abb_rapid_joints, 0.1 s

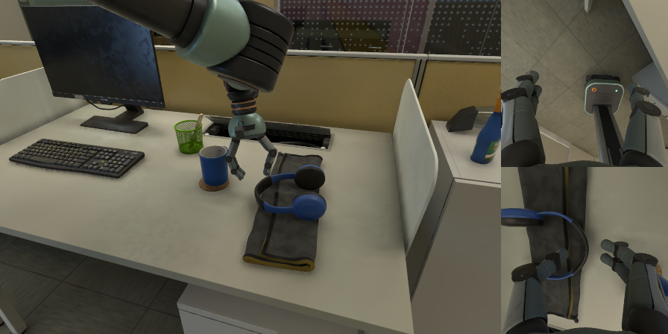R joints -11 62 73 62 -86 -71, 288 -628 852, -26 0 -97, 55 83 -14, 48, tips 0 -33 145, 12 32 147, -12 32 147. L joints 25 0 81 0 -106 90, 544 237 892, 0 0 -100, 0 -100 0, 126, tips 0 75 145, 12 -74 147, -12 -74 147. Torso joints 797. Camera -318 -329 1272, 77 -37 -52, -45 -89 -3
T_ROB_R: MoveAbsJ [-10.8,61.7,72.8,61.7,-86.1,-70.8], vmax, fine, tool0;
T_ROB_R: g_MoveTo 47.9;
T_ROB_R: Set_thumb [0.0,-33.1,145.4];
T_ROB_R: Set_index [11.5,31.8,146.7];
T_ROB_R: Set_middle [-11.5,32.0,146.6];
T_ROB_L: MoveAbsJ [24.8,0.0,81.4,-0.1,-106.2,90.0], vmax, fine, tool0;
T_ROB_L: g_MoveTo 126.1;
T_ROB_L: Set_thumb [0.0,75.2,145.4];
T_ROB_L: Set_index [11.5,-74.1,146.5];
T_ROB_L: Set_middle [-11.5,-74.1,146.5];
Set_torso [796.8];

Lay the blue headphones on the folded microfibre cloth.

T_ROB_R: MoveAbsJ [-13.1,65.4,79.5,68.7,-93.4,-67.6], vmax, fine, tool0;
T_ROB_R: g_MoveTo 60.5;
T_ROB_R: Set_thumb [0.0,-39.4,145.4];
T_ROB_R: Set_index [11.5,38.3,146.7];
T_ROB_R: Set_middle [-11.5,37.8,146.6];
